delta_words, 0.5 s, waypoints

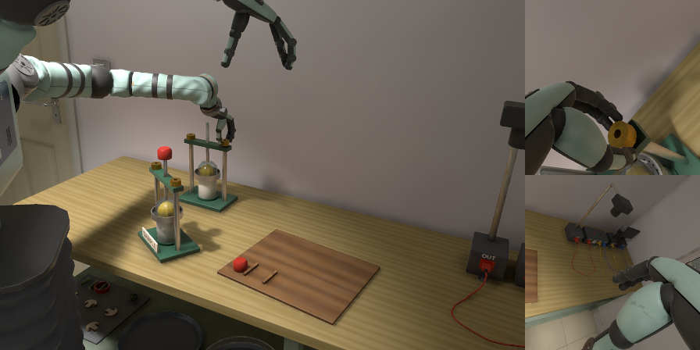R -4 136 787, 0 100 0, 98 0 18, 81, tips 13 -10 103, 18 89 104, 3 90 105. L -99 496 1441, 0 100 -1, -52 -1 -86, 30, tips 13 -18 104, 20 -61 105, 5 -61 105. Base. Camera 723, 2 39 92, 100 -4 0

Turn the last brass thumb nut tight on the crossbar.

R right 0 tipaway 0 L right 1 up 1 away 2 ccw 57 open 1t500501500i500500500m500500500
